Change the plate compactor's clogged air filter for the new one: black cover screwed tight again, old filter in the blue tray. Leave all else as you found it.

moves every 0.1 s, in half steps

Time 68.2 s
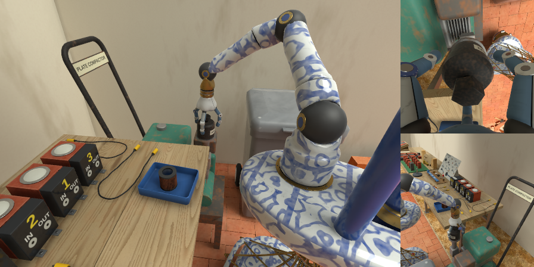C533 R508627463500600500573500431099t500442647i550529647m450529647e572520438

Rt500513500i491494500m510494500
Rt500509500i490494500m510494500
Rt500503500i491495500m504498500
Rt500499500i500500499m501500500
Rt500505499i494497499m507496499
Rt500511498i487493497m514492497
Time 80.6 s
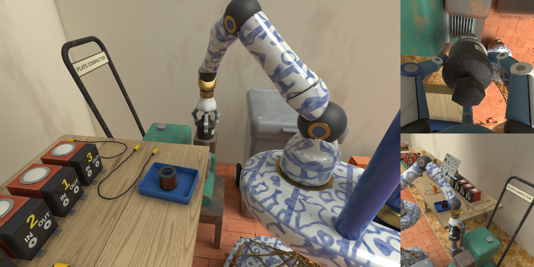C533 R508627462500600500586500448077t500454647i542523647m461525646e527511404

R501502501500530500500
R500502503500528500500i481490496m514488497
R500502503500522500500
R501502501500514500500
R503500503500510500500i480492496m513485497
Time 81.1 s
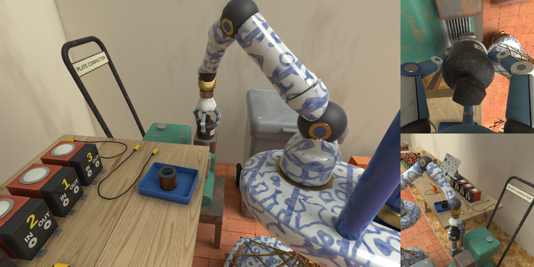C533 R507627462500600500573500432077t500454646i544521647m463526646e526512403

R500500500500498500500
Ri478494496m510483497
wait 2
Ri478494496
Rt500509499i484495498m509491498
Rt500503500i495499500m502497500
R500498503t500499500i501500500m499500500
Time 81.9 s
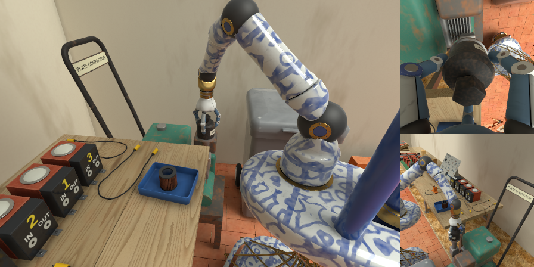C533 R507627462500600500575500433079t500454647i545523647m462526647e526512403

Rt500499500i501501500m499500500
R500498500t500498500i501501500m498500500
R500496500t500497500i502501500m498500500
R500494500t500493500i505503500m493502500
R500488500t500489500i509507500m489504500
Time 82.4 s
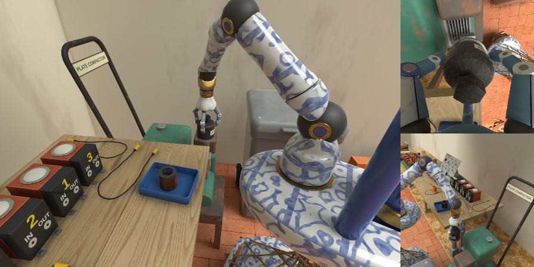C533 R507626463500600500574500433089t500448647i548525647m456528647e526512403

R501478499t500485500i512509500m485506500
R501458499t500483500i514510500m484507500
R500440500t500485500i512509500m486507500
R500420500t500490500i507505500
R501412499i502502499
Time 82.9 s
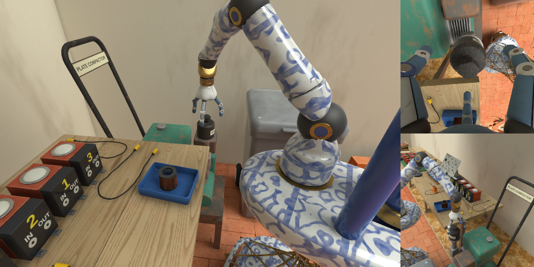C533 R507611462500600501574501433132t500426647i565537647m437537647e530506398

R507416493
R513428485
R525446472
R537462458
R539476454
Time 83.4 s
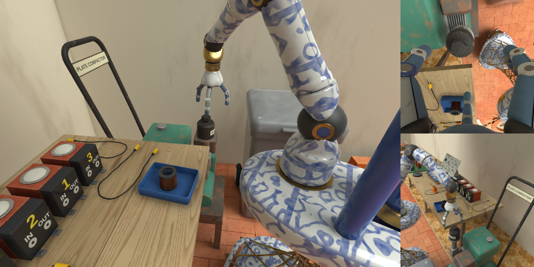C533 R513596455500600501574501433132t500425647i564537646m436537647e540496389

R536486460
R528492469
R520494478
hold
R504500496
